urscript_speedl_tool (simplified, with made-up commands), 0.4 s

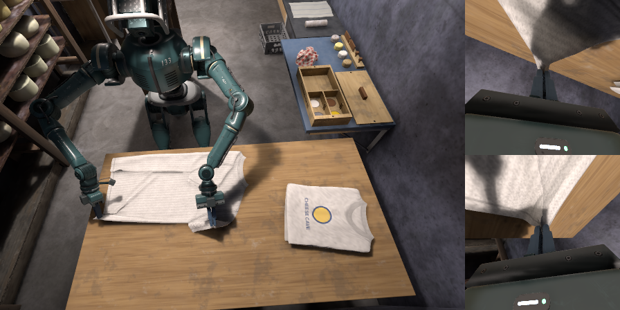R -616 1007 319, 3 79 -61, 75 -42 -51, 4. L -105 958 267, 10 61 -79, 97 14 22, 2. Base. Camera 1060, -2 85 52, 100 3 0

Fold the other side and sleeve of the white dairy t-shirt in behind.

right: speedl(in_tool([0.008, -0.009, -0.043, -0.06, -0.06, 0.00]), a=5)
right: rq_move(240)
left: speedl(in_tool([-0.002, 0.008, -0.114, 0.03, -0.09, -0.02]), a=5)
left: rq_move(255)
set_base([0.000, 0.000, 0.000])
